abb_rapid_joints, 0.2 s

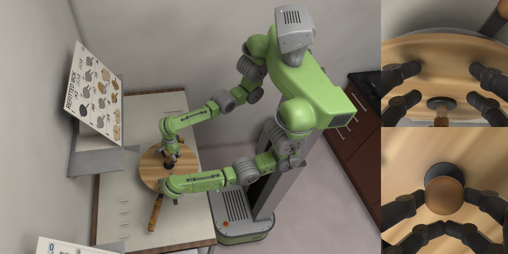R joints -24 -10 94 16 43 -124 121, 492 -14 171, 1 0 -100, 59 -81 0, 33, tips 17 -25 146, 18 25 146, -18 5 140, -18 -5 140. L joints 6 -17 78 37 74 -123 -137, 505 110 135, 1 -52 -86, 100 3 0, 49, tips 18 33 146, 18 -32 146, -18 -33 147, -18 33 147. Torso joints 787. Base. Camera 539 723 1327, -12 -62 -78, -99 16 2
T_ROB_R: MoveAbsJ [-24.0,-10.0,93.9,15.9,43.1,-123.6,121.1], vmax, fine, tool0;
T_ROB_R: g_MoveTo 33.4;
T_ROB_R: Set_thumb [17.2,-24.5,146.3];
T_ROB_R: Set_index [18.4,24.9,146.4];
T_ROB_R: Set_middle [-18.4,5.2,140.4];
T_ROB_R: Set_ring [-18.4,-5.1,140.4];
T_ROB_L: MoveAbsJ [5.6,-16.7,77.8,37.1,74.1,-123.0,-136.5], vmax, fine, tool0;
T_ROB_L: g_MoveTo 48.8;
T_ROB_L: Set_thumb [18.2,32.7,146.4];
T_ROB_L: Set_index [18.4,-32.1,146.0];
T_ROB_L: Set_middle [-18.4,-33.4,147.0];
T_ROB_L: Set_ring [-18.4,33.4,146.6];
Set_torso [787.0];
Set_base [0.0,0.0,0.0];

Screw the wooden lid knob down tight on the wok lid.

T_ROB_R: MoveAbsJ [-23.9,-9.5,94.0,14.9,43.2,-123.1,124.3], vmax, fine, tool0;
T_ROB_R: g_MoveTo 18.5;
T_ROB_R: Set_thumb [18.0,4.7,133.6];
T_ROB_R: Set_index [15.4,-15.1,126.4];
T_ROB_R: Set_middle [-18.4,-12.4,130.0];
T_ROB_R: Set_ring [-18.4,11.8,130.0];
T_ROB_L: MoveAbsJ [5.7,-17.1,77.1,37.6,73.8,-122.1,-137.4], vmax, fine, tool0;
T_ROB_L: g_MoveTo 57.8;
T_ROB_L: Set_thumb [18.8,33.1,146.2];
T_ROB_L: Set_index [18.4,-41.1,148.0];
T_ROB_L: Set_middle [-18.4,-33.3,147.1];
T_ROB_L: Set_ring [-18.4,33.2,146.5];
